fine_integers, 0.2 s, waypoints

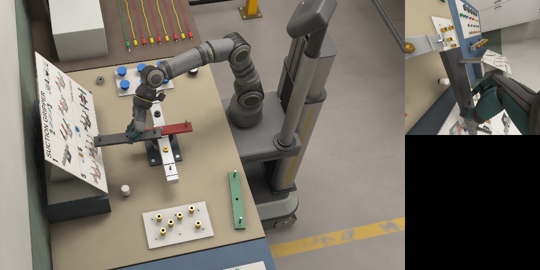R 542 196 1023, 56 -4 -83, 6 100 0, 18, tips 12 18 104, 13 60 105, 6 38 53. Base. Camera 602 1211 2491, -17 -54 -82, -97 23 5
54160,19607,102319,787,25420,-269,1786,1237,1842,10428,1301,5985,10519,555,3791,5302,0,0,0

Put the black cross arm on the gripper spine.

53919,19791,103074,788,25420,-270,292,1618,5637,8649,1914,2129,8537,557,3746,5326,0,8,0
